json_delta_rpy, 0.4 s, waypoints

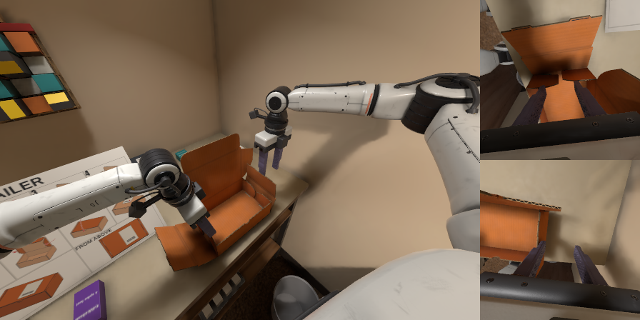R 502 -332 950, 1 0 -100, 24 -97 1, 64. L 429 -57 900, 6 -21 -98, 97 25 0, 63. Base. Camera 146 -38 1350, 71 -34 -62, -44 -90 0

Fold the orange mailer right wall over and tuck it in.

{"right": {"position": {"x": -14.9, "y": 64.2, "z": -16.3}, "rotation": {"roll": 0.3, "pitch": 0.3, "yaw": 0.0}}, "left": {"position": {"x": 1.8, "y": 1.8, "z": -8.1}, "rotation": {"roll": 0.3, "pitch": 0.3, "yaw": 0.1}, "grip": 0.50}, "base": {"forward": -0.1, "left": 0.0, "turn_left": 0.0}}
